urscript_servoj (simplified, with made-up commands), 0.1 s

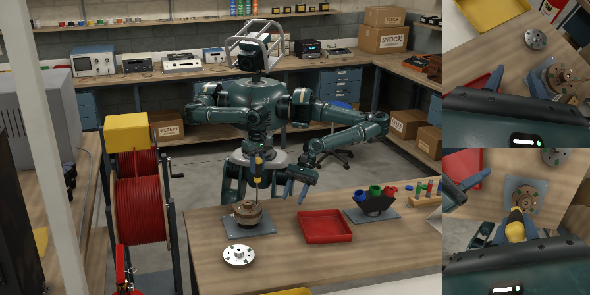R joints 99 -8 -82 63 -85 100 -158, 455 112 247, 0 0 -100, 77 -63 0, 29. L joints 88 74 -98 127 -128 48 48, 487 250 159, 67 -23 -71, -32 -95 0, 50. Torso joints 456. Base. Camera 1789 441 962, -86 -30 -42, -32 95 -3
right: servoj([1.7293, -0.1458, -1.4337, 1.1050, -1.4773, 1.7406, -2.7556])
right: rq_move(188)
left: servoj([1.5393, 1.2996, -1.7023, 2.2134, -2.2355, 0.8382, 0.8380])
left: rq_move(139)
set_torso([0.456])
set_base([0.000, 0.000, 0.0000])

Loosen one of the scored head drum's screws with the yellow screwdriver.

right: servoj([1.7248, -0.1431, -1.4373, 1.1136, -1.4814, 1.7347, -2.7608])
right: rq_move(255)
left: servoj([1.5395, 1.2989, -1.7023, 2.2114, -2.2339, 0.8375, 0.8366])
set_base([0.000, 0.000, -0.0002])
